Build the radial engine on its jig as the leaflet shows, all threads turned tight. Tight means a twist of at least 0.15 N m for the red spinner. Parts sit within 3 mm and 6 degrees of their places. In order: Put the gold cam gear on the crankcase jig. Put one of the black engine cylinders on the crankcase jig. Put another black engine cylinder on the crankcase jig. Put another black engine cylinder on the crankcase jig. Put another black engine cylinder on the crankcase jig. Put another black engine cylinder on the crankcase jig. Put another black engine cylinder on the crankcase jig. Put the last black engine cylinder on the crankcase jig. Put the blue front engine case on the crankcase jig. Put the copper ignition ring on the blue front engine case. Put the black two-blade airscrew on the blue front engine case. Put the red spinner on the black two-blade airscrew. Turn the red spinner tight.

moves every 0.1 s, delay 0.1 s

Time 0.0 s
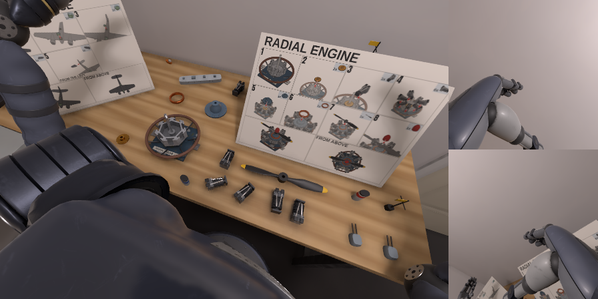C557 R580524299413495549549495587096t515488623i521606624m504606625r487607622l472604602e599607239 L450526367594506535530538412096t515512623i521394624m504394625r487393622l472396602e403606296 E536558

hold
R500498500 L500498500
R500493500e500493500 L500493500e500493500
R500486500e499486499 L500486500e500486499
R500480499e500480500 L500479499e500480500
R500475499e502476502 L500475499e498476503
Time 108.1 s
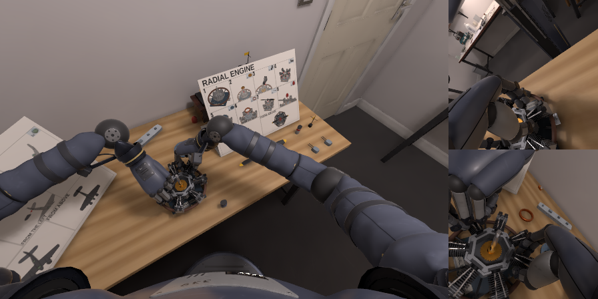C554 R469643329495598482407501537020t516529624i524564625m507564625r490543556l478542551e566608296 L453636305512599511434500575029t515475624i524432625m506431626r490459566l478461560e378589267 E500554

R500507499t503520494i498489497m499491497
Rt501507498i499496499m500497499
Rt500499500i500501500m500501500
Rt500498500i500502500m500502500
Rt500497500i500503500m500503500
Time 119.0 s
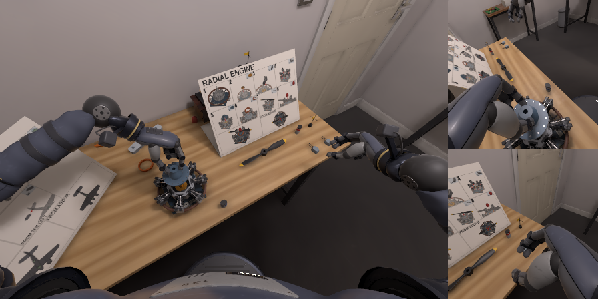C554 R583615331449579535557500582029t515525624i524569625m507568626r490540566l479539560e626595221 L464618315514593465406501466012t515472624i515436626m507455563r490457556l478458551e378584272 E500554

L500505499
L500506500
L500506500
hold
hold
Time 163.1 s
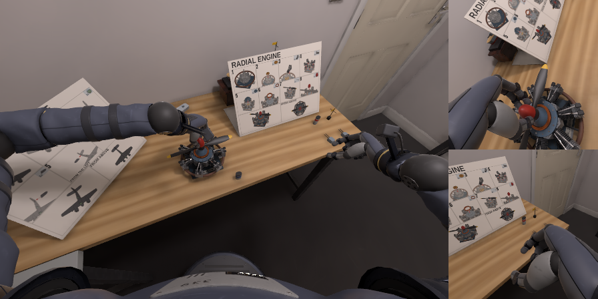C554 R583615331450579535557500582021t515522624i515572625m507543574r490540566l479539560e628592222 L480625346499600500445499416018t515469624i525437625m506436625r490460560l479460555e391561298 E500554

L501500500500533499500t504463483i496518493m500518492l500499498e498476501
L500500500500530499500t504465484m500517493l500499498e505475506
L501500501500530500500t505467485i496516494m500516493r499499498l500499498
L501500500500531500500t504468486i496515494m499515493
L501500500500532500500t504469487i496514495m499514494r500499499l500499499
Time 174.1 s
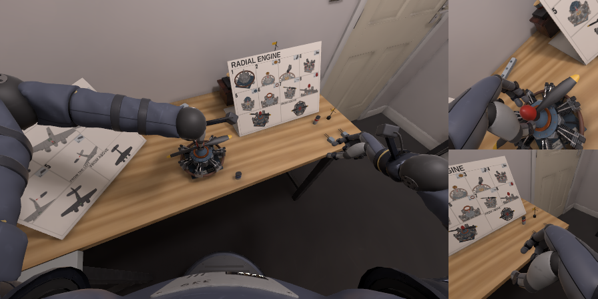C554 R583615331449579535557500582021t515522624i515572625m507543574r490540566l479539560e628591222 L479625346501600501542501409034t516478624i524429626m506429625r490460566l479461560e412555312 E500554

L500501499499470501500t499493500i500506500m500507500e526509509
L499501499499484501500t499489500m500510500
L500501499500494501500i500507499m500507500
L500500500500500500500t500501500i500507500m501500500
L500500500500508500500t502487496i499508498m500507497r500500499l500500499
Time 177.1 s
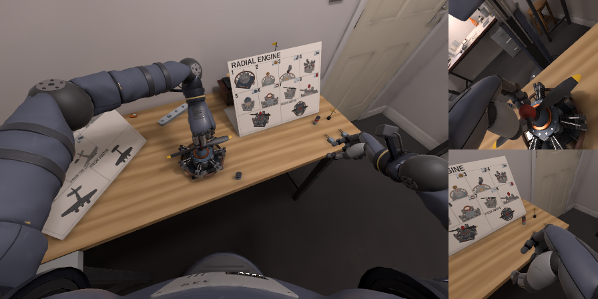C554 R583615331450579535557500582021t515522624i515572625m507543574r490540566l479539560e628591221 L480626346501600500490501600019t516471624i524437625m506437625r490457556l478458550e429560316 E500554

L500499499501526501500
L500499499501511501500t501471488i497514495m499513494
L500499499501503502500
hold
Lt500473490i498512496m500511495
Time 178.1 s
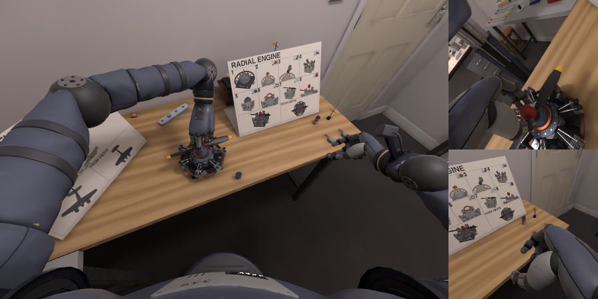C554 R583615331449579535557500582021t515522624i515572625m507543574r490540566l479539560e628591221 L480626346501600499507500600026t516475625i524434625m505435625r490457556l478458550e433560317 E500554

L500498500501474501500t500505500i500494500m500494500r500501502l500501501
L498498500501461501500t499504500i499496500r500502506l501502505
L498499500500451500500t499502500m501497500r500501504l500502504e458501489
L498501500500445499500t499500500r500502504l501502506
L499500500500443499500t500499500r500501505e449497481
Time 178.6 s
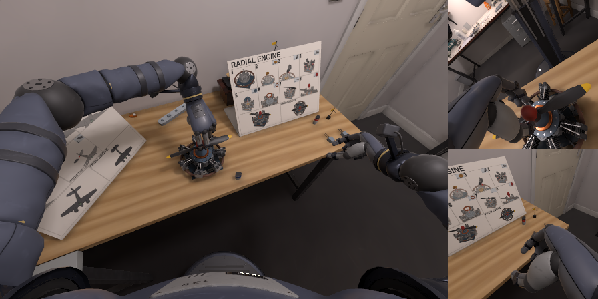C554 R583615331449579535557500582021t515522624i515572625m507543574r490540566l479539560e629591221 L480625346499600500430499571034t515478625i524430625m506429625r490460561l478461556e416560312 E500554

L499500499500443500500l501500504
L499500500500444500500t500499500r500499503l500500502
L500499500501451499500r500500502e465485479
L500499499501460499500l500500501
L500500499501465499500e488473491
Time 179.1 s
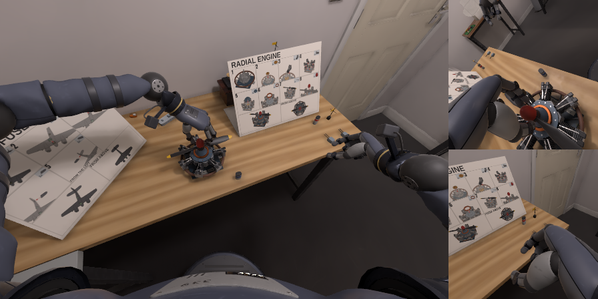C554 R583615331449579535557500582021t515522624i515572625m507543574r490540566l479539560e629591222 L480625346499600500400499495033t515477625i524430625m506429625r490460566l478461559e396553302 E500554

L500501500501468500500
L500500500500472500500
L500499499500475500500e502479499
L500500499500476500500
L500500500500475499500e500501500
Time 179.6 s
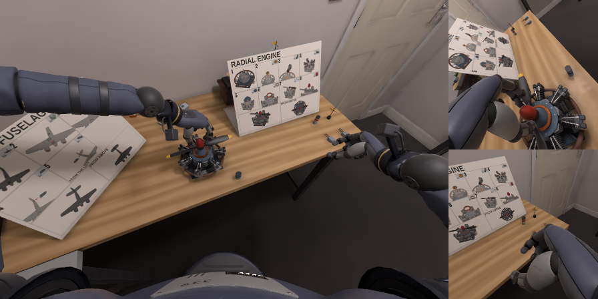C554 R583614331449579535557500582021t515522624i515572625m507543574r490540566l479539560e628591222 L479625346499600500416500445033t515477625i524430625m506429625r490460566l479461559e395540301 E500554

L500500500500471500500
L500500500500467500500
L500499501500464500500
L500500502500458500500
L501500501500450500500e528513519
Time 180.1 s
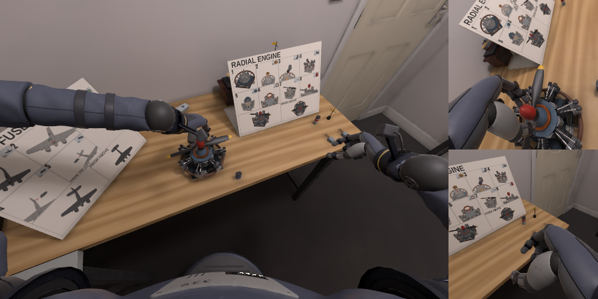C554 R583615331450579535557500582021t515522624i515572625m507543574r490540566l479539560e629591222 L479625346500600499466500406033t515477625i524430625m506429625r490460566l479461559e397550303 E500554

L501501500500445500500
L501501500501443501500e546514524
L500502500500449501500
L500502500500459501500t500499500i500501500
L500502499499472501500t500490500i500509500m500509500e523508508
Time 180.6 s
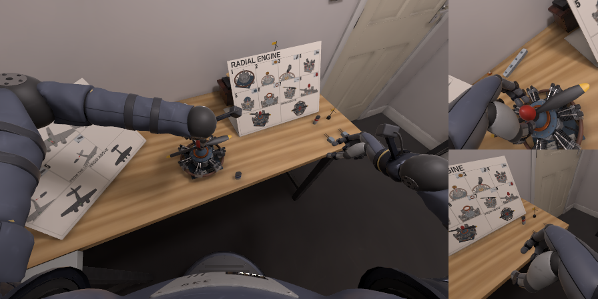C554 R583615331449579535557500582021t515522624i515572625m507543574r490540566l479539560e628591222 L479626346501600501561500421032t515477625i524430625m506429625r490460566l479461559e416557313 E500554

L500501499499486501500t500494499i500503500m500502500
Lt501481495i499509498m499509498r500499498l500500498
L500500499500501500500t500494498i500504499m500503499r500499500l501500500
L499500500500510500500t502480494i499512497m499511496r500500498l500500498
L499500500500522500500t504467486i497520493m499517492r500500497l501500497
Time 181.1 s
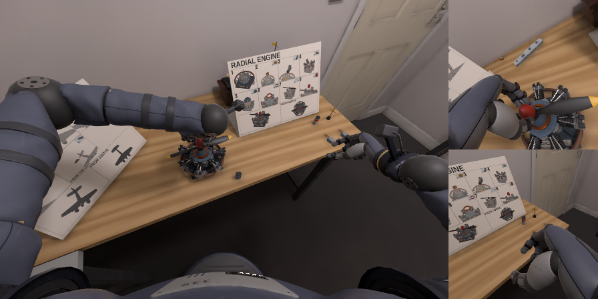C554 R583615331449579535557500582021t515522624i515572625m507543574r490540566l479539560e628591221 L479626346500600500562500421021t515470624i524435625m506435625r490459565l479461559e418558314 E500554

L499500500500536500500t505461481i497521492m499519491l501500497e471486490
L499500500500549500500r500500497l501499497
L499499500500556500500t504462481r500500497
L499499500499558500500l500500498e459486476
L500499500500553500500r500500497l500500498
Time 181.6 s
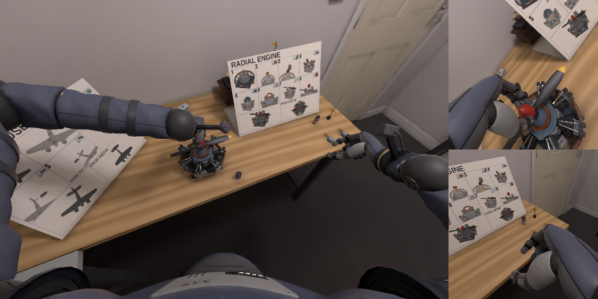C554 R583615331449579535557500582021t515522624i515572625m507543574r490540566l479539560e629591222 L480626346499600500477499403018t516469624i525437625m505436624r490460560l479460554e399551305 E500554

L500499500500544499500e481483486
L501500500499539499500t503464482r500499497l500499498e495474494
L501500500500534499500t502465483i496518493m501518492e506469500
L501499500500527499500
L501499501500522500500t503466484m500517493r499499499l500499499e506486502
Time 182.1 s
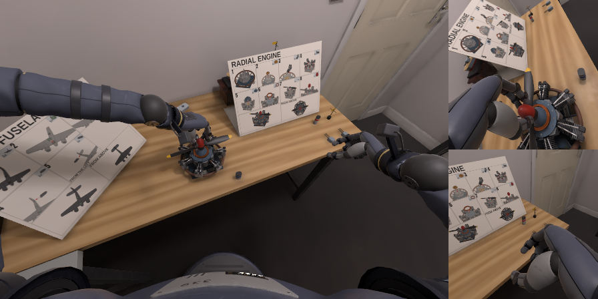C554 R583615331450579535557500582021t515522624i515572625m507543574r490540566l479539560e629591222 L479626346500600500420500440018t515469624i525438625m507435625r490459557l479459552e397537302 E500554

L501499501500521500500i496517494e499509501
L501499501500521500500t504467485i496516494m499516493r500499499e489527497
L501499501500523500500r500498499
L501499501500528500500t504467486
L501499501500533500500
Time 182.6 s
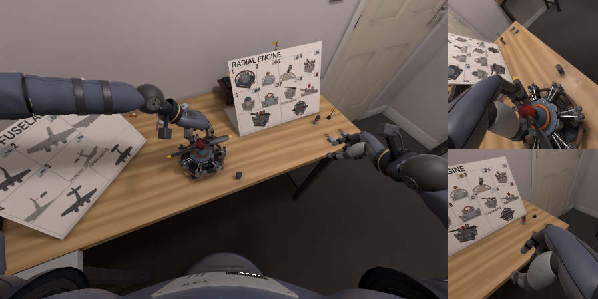C554 R583615331450579535557500582021t515522624i515572625m507543574r490540566l479539560e629591222 L480626346500600500402500480018t515469624i524438625m506436624r490457556l478458551e395549302 E500554

L501499500500536500500t503468486i497516494m500515494
L501499500500543500500
L501499500499552500500t503468486i497515494m500514494e536516521
L502499500499557501500
L502499500500558501500t502469487e553505524
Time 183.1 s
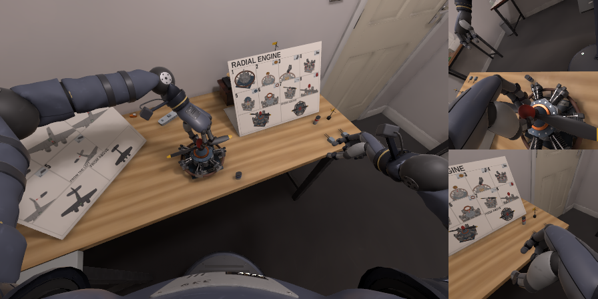C554 R583615331450579535557500582021t515522624i515572625m507543574r490540566l479539560e629591221 L479626346500600501421500562018t516470624i524438625m506436625r490457556l478458551e409559310 E500554

L502499499500558501500
L502499499500558501500e553499516
L501499499499551501500t502468486
L501499498499540501500
L501499498500524501500
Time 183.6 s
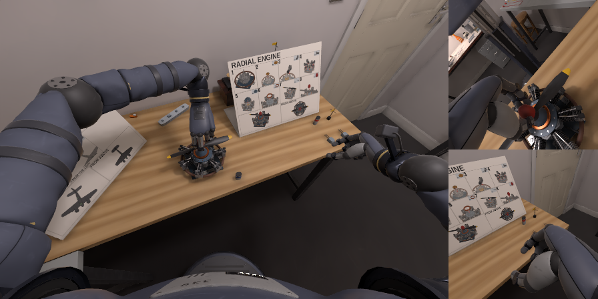C554 R583615331450579535557500582021t515522624i515572625m507543574r490540566l479539560e628591221 L479627346501600500505500600018t516470624i524437625m506436625r490457556l478458551e432560317 E500554

L501499498500510501500t502467485i496517493m499515493
hold
hold
L502499498500499501500t502470488i498515495m500513495
L502499498500498501500t501487496i499506498m500506498
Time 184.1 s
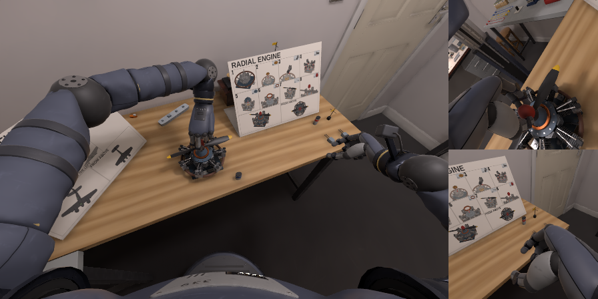C554 R583615331450579535557500582021t515522624i515572625m507543574r490540566l479539560e629591221 L479627346501600500513500599018t516469624i524437625m505436624r490457556l478458551e434560317 E500554

L502498498500497501500t500501500i500499500m500499500
L501498498500494501500t500502500i499498500m500498500e497498500
L501497498500483500500t499503500i499497500m500497500
L500497499500470500500t499503500i500497500m500496500
L499498499500457500500t499505500i500495500m500495500r500502504l500500502e467501494
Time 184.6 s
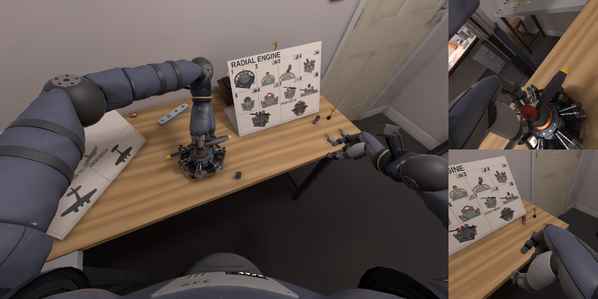C554 R583615331449579535557500582021t515522624i515572625m507543574r490540566l479539560e628591222 L480625346500600501487499599026t516474624i524433625m505433625r490457556l478458551e428560316 E500554

L498500499500448500500m501497500r500501503l500501503
L497500500500444500500t500502500r500502507l501502506e449500483
L498500500500444500500r500500504
L499500499500444499500r500500504l500500503e452492477
L500500499500445499500r500500502l500500502
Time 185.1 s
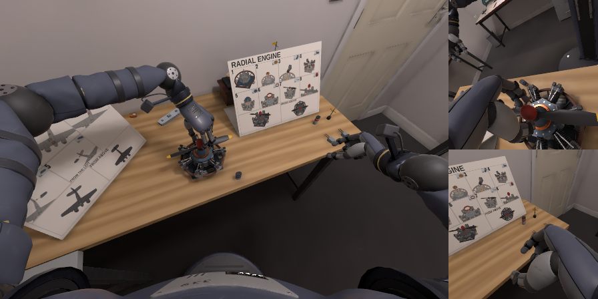C554 R583615331449579535557500582021t515522624i515572625m507543574r490540566l479539560e629591222 L480626346499600501408499540033t515477624i524429625m506430625r490458563l479460557e404558307 E500554

L499499499500451499500m500499501r500500502l500500502
Re500501500 L499500499500459499500l501501502e480479487
L500500500500464500500r500501501e491467493
L501500500501469500500r500501501
L501499499500473500500r500501501
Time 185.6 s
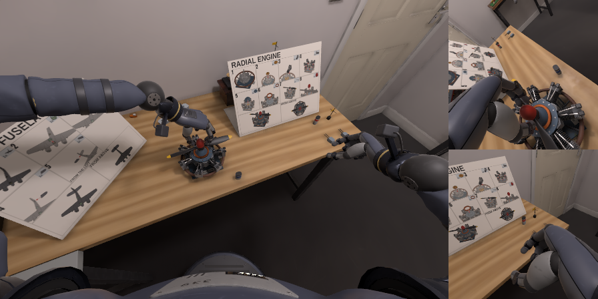C554 R583615331449579535557500582021t515522624i515572625m507543574r490540566l479539560e628591222 L479626346499600500408500461034t515477624i524429625m506429626r490459565l479461559e395545301 E500554

L500500498500475500500e502483499
L499500499500476500500
L499500500500475500500
L500500501500470500500
L500500501500465500500
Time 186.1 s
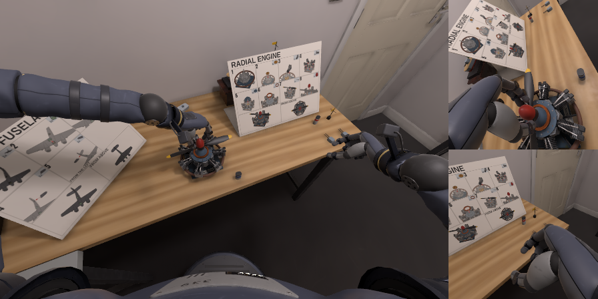C554 R583615331450579535557500582021t515522624i515572625m507543574r490540566l479539560e629591222 L479625346499600499439499421034t515477624i524429625m506429626r490460566l479461559e395544301 E500554

L501499501501461500500
L501499501501454500500e521516515
L501500501500447500500
L501501500500444500500e540513523
L500503500500445501500
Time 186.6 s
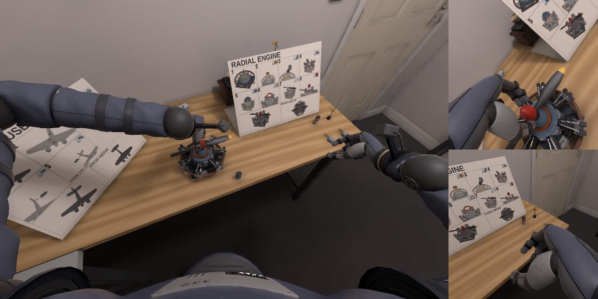C554 R583615331450579535557500582021t515522624i515572625m507543574r490540566l479539560e629591222 L479625346501600500518500402034t515477624i524429625m506429626r490460566l479461559e407553309 E500554

L500502500500454501500e538512516
Re499503500 L500502499500465501500t500495500i500505500m500506500
L500501499500479501500t500494500i500506500
L500501499499492501500t500488498i499506499m500506498r500500499l500500499
Lt499498500i500503500m500504499r500500501l500500501
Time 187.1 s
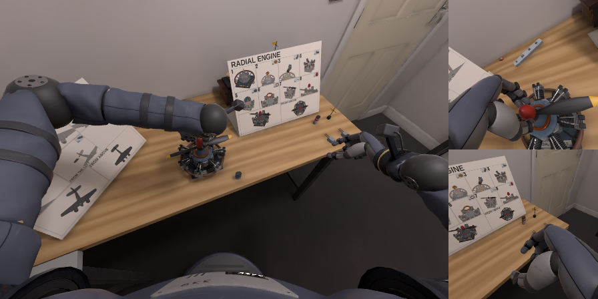C554 R583615331449579535557500582021t515522624i515572625m507543574r490540566l479539560e628592222 L480626346500600500567500425023t515472624i524434625m506434625r490460565l479461559e419558314 E500554

L500500499500504500500t500495499i500503500m500504499l500500501
L500500500500516500500t502480494i499511497m499511496r500500499l500499499e489491497
L500500500500530500500t504466485i497518493m499518492r500500497l501500497
L500500500500543500500t503471488i498514494m499515493l501500497
L500499500500553500500t502473489i498513495m500514494r500500497l501500497e459486481
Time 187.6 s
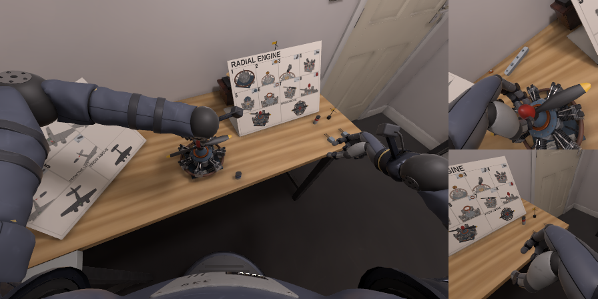C554 R583614331449579535557500582021t515522624i515572625m507543574r490540566l479539560e628592222 L480626346499600500520500402018t516470624i524437624m505436624r490460563l479461557e411554311 E500554

L500499500499557499500t502471488i498514495m500515494r500500497
L500499500499556499500t503468486i497516495m500517493l500500498e463486477
L500499500500549499500t503464483i497518494m499518492r500500497l500500498
L501499499500542499500t504462482i497519493m499520491l500500498e488479490
L501500499500537499500r500499497l500499498e502469498
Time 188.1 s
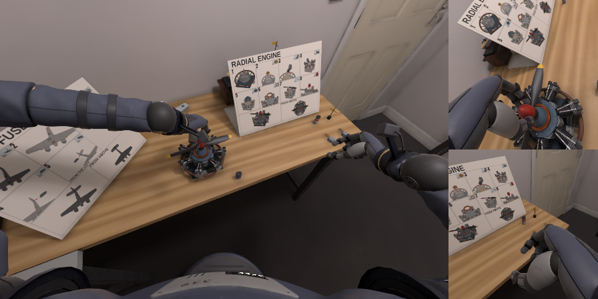C554 R583614331450579535557500582021t515522624i515572625m507543574r490540566l479539560e628592222 L479626346499600500439500421018t516469624i524437625m504436625r490460560l479461554e395545301 E500554

L501499500500530500500t503463482l500499498
L501499500500523500500
L501499500500520500500t503464482i497518493m501518492r499499498l500499498e503496501
L501499500500520500500e492519498
L501499500500521500500t502465484i497516494m501517493l500499499e488533497
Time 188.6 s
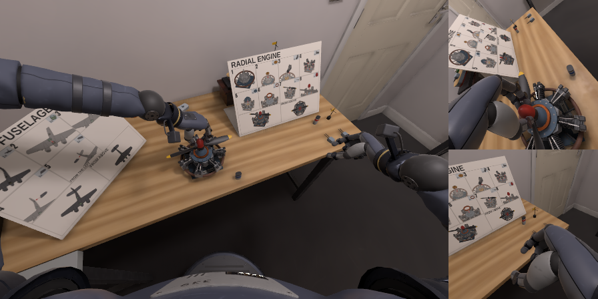C554 R583615331449579535557500582021t515522624i515572625m507543574r490540566l479539560e628592222 L479626346500600501410500457018t516470624i525438625m505437625r490459557l478459551e397540302 E500554

L501499500500524500500t502466485m500516493r500498499
L501499500499530500500
L501499499499534500500t502468486i497515494m500515493
L501499500500538500500t501470487i497514495m500514494
L501499500500547501500e529517518
